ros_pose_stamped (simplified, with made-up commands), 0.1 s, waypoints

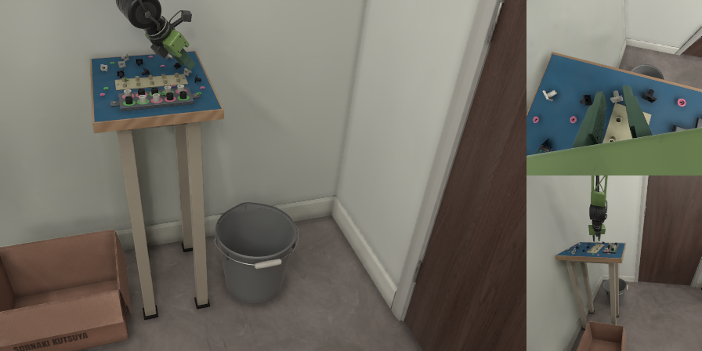R 1034 -48 827, 57 -16 -81, -27 -96 0, 28. Camera -46 -848 1401, 73 37 -58, 47 -88 4
pose: {position: {x: 1.0345, y: -0.0481, z: 0.8272}, orientation: {x: 0.942, y: -0.129, z: 0.306, w: 0.042}}
gripper: {position: 0.0284}

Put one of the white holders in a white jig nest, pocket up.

pose: {position: {x: 1.0335, y: -0.0480, z: 0.8147}, orientation: {x: 0.943, y: -0.131, z: 0.302, w: 0.037}}
